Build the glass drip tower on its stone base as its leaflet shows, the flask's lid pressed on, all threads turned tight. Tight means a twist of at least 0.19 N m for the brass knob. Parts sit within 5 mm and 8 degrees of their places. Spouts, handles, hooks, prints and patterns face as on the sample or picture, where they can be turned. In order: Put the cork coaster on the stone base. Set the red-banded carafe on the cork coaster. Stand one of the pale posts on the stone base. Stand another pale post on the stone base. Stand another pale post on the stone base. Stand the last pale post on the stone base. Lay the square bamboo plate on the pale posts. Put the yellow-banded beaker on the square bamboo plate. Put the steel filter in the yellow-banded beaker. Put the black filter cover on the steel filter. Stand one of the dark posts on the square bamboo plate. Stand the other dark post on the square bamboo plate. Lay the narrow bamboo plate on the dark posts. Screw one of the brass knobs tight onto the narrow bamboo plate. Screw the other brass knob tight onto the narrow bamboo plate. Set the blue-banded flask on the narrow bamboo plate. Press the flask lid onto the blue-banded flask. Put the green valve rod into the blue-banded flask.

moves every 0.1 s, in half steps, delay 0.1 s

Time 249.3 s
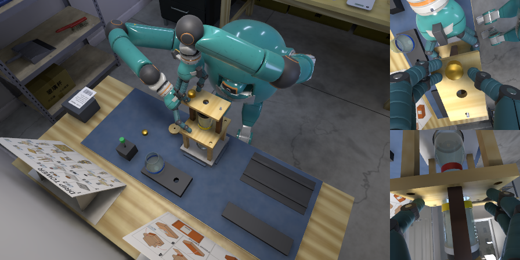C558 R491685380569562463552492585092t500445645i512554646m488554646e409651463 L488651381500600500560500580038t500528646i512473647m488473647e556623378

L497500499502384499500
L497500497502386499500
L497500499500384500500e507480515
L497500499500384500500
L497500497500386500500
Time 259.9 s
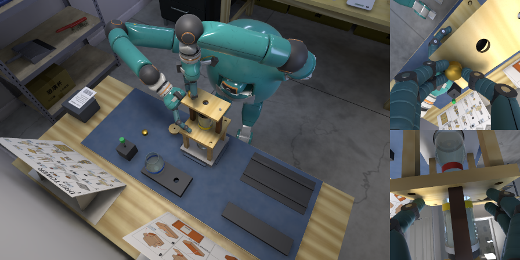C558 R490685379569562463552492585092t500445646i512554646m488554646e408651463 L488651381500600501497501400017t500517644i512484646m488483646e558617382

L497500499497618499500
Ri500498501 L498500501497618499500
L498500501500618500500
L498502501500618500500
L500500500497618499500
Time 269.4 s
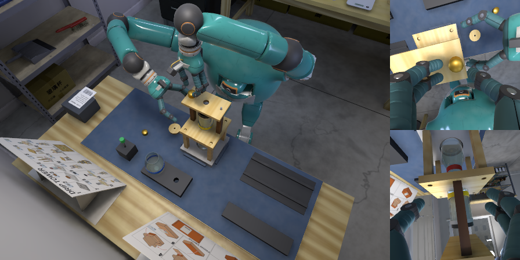C558 R477677386570561463552492585093t500445646i512554646m488554646e408651476 L488644380500600500432500574036t500527645i512474647m488475646e556616385

R501464502498500501500e498480501 L501466504498500501500e496482495
R500452500e497474499 L501450504e494468502
R501444502e499474496 L501444504e494460513
R501444502498500501500e499474496 L501444504498500501500e493458517
R501452502e499478496 L501452502e496462514
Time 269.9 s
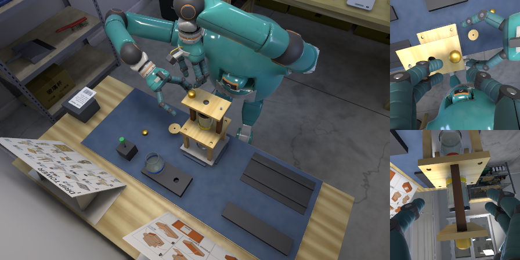C558 R478664387570561462552493585093t500445646i512554646m488554646e408644475 L488632381499600499432500574036t500527645i512474647m488475646e554607388

R500458500e501478496 L500458500e498460513
R500456500e501480496 L501456502e500456519
R501460502e502486493 L500460500e499458521
R500462500e505496490 L499462498e498460526
R499468498e508508485 L497468497e495462531
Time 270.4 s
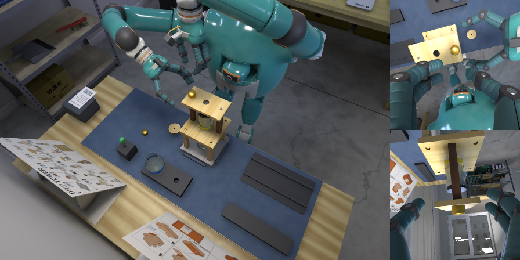C558 R478651387569561462552494585093t500445646i512554646m488554646e408640473 L489619382499600498432501574036t500527645i512474647m488475646e554596393

R499484496502500499500e511522484 L496482493502500499500e493470532
R498504492504502499500e512542477 L496502489504498499500e491490518
R498510494504502499500e506538481 L497510490
hold
R500494500
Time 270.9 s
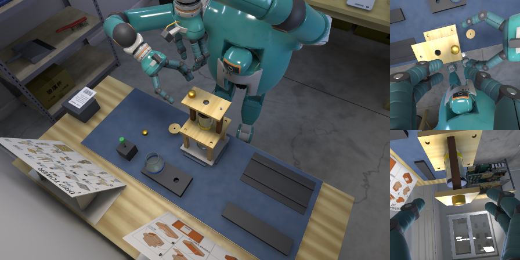C558 R477650386570561463552491585093t500445646i512554646m488554646e410647469 L488618380500600501432499573036t500527645i512474647m488475646e552593397

hold
Rt500501500i500498500m500498500
R484508501504500507500t500509500i500489500m500489500
R459522503510498518500t500511500i500488500m500488500
R445544505512498523500t500510500i500488500m500488500
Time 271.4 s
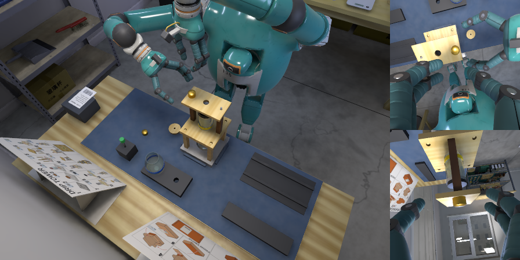C558 R474651386567565464553492585083t500449646i512549646m488549646e410646469 L488617380500600500432500573036t500527645i512474647m488475646e552593397

R443566506513500527500t500506499i500488500m500488500
R443582506514500529500t500504500i500488500m500488500
R442584504514498529500t500505500i500488500m500488500
R444584503514498529500t500508500i500494500m500494500e500500500
R447582505514498529500t500511500i500495500m500495500
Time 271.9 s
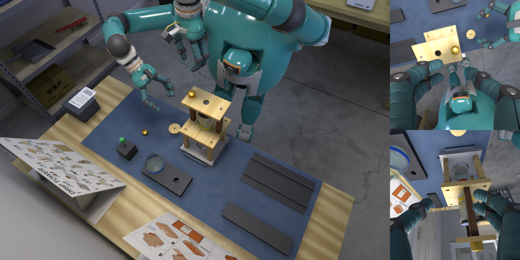C558 R458671388548584475553495585056t500459646i512532647m488532647e410647470 L488617380500600500432500573036t500527645i512474647m488475646e552592397

R445582505514500529500t500512500i500496500m500496500
R445586505514500529500t500504499i500494499m500494499
R447586505514498529500t500501500i500499500m500499500 L500500500
R449584504514498529500t500505499i500497500m500497500
R451588504514498529500t500515497i500491498m500491498
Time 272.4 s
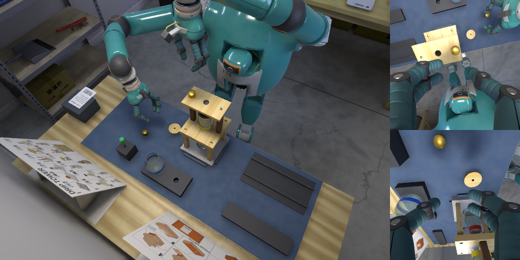C558 R443695389524596488553498585041t500468645i512527646m488527646e411651468 L488617380500600500432500573036t500527645i512474647m488475646e552592397

R453588505514498529500t500503500i500500501m500500501
R463582504513498527500i500502501m500502501
R475572502511500522500i500505501m500505501
R487548500506500513500
R494518500502500506500
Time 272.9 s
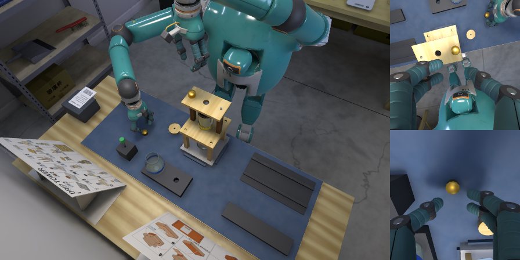C558 R432717390502600500552499585037t500473645i512526647m488526647e413658463 L488617380500600500432500573036t500527645i512474647m488475646e552592397

hold
hold
hold
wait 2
R503498501
hold
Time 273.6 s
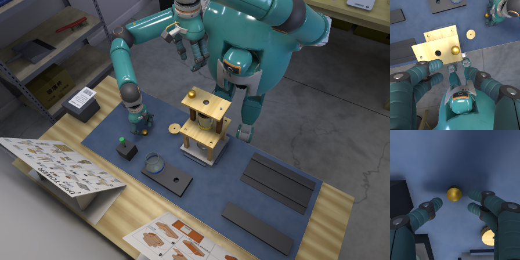C558 R431718390500600500552500585038t500472645i512527647m488527647e413658463 L488617380500600500432500573036t500527645i512474647m488475646e552592397

R500498500
hold
hold
R497518499
R495536497
R496536499
